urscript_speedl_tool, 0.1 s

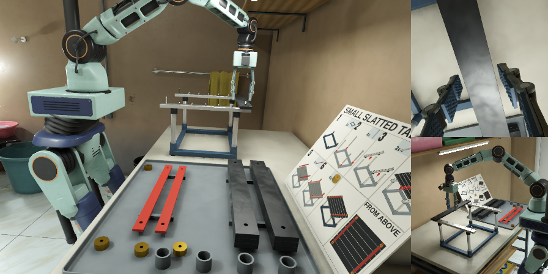R 165 129 1113, 1 100 0, 100 -1 -5, 58. Base. Camera 362, 1 28 96, 100 -5 0

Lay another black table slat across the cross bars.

speedl(in_tool([-0.013, -0.002, -0.088, 0.00, 0.00, 0.00]), a=5)
rq_move(147)
set_base([0.000, 0.000, 0.00])
